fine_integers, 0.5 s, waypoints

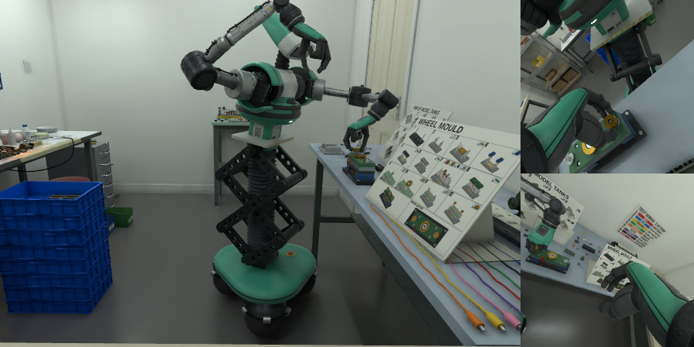R 334 -345 1202, 1 0 -100, 97 26 1, 24, tips 15 27 125, 23 66 126, 6 67 125, -10 40 66, -21 39 59. L 414 -24 907, 1 0 -100, 92 39 1, 27, tips 15 -24 124, 24 -66 125, 6 -66 125, -10 -43 56, -22 -42 51. Base. Camera 743 -1418 1164, -47 84 -26, 87 49 2
33419,-34482,120216,19079,24885,152,2404,1514,2717,12465,2342,6575,12557,597,6668,12503,-989,4021,6585,-2092,3915,5939,41435,-2384,90674,17311,26084,80,2733,1494,-2381,12433,2394,-6632,12528,612,-6598,12486,-1002,-4314,5581,-2193,-4164,5059,0,0,0

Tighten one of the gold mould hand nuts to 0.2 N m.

33411,-34418,120230,19076,24875,140,2390,1522,2682,12463,2341,6588,12560,593,6588,12509,-993,4025,6562,-2090,3869,5930,41586,-2259,90657,837,31295,66,3082,1495,-2405,12426,2394,-6932,12528,614,-7023,12490,-991,-4078,6053,-2088,-3849,5609,18,6,4
